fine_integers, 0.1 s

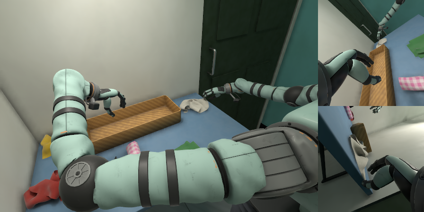R 693 -153 798, 53 41 -74, 14 82 56, 29, tips 13 18 104, 18 61 105, 4 60 105. L 520 415 1021, 8 -15 -99, -49 85 -17, 39, tips 13 -13 104, 18 -65 105, 3 -66 105. Base. Camera -24 461 1370, 77 -30 -56, -41 -91 -8
69269,-15340,79782,3972,25159,7198,2943,1281,1849,10404,1764,6058,10530,379,6045,10500,51976,41482,102108,-8021,29848,-2579,3942,1268,-1329,10415,1752,-6512,10514,337,-6551,10499,0,0,0

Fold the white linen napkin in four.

69365,-15292,79346,3978,25158,7201,2966,1293,1825,10406,1761,6071,10477,380,5992,10517,51986,41462,102109,-8006,29842,-2556,3929,1278,-1384,10415,1748,-6490,10510,341,-6479,10494,4,-5,0
